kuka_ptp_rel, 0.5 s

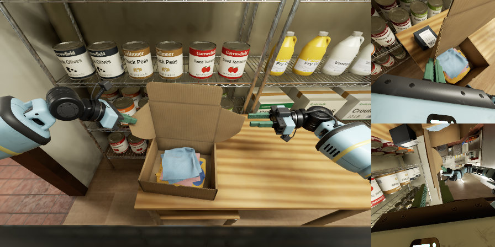R joints 51 52 -40 79 -38 69 95, 507 -254 1070, 13 98 -15, -99 13 -1, 33. L joints 74 60 -64 113 78 -53 2, 504 203 1072, 47 -53 -71, -75 -66 0, 2. Torso joints 511. Base. Head 0 44. Camera 103 0 1440, 72 0 -69, 0 -100 0

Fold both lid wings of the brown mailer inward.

R: PTP_REL {A1 -4.41, A2 -3.20, A3 2.45, A4 -0.28, A5 4.94, A6 -2.49, A7 -4.10}
R: GRIP(29.9)
L: GRIP(0.2)
